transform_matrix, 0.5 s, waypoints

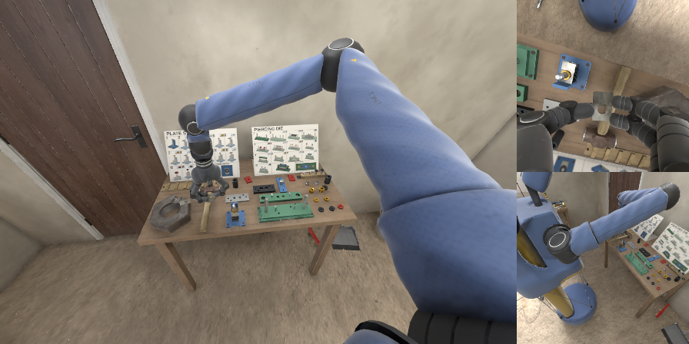R 697 50 947, 1 3 -100, -10 99 3, 23, tips 0 -25 159, 15 21 160, -15 21 160. Base. Head -14 38. Camera 141 -24 1500, 76 -19 -62, -24 -97 0
matrix: -0.995 -0.102 0.007 0.697 -0.102 0.994 0.026 0.050 -0.009 0.025 -1.000 0.947; gripper: 0.023; thumb: 0.000 -0.025 0.159; index: 0.015 0.021 0.160; middle: -0.015 0.021 0.160
base: 0.000 0.000 0.000
head: -0.243 0.663

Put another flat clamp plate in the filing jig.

matrix: -0.992 0.124 -0.002 0.664 0.124 0.992 0.028 -0.038 0.006 0.028 -1.000 0.935; gripper: 0.008; thumb: 0.000 -0.022 0.157; index: 0.015 0.019 0.159; middle: -0.015 0.019 0.159
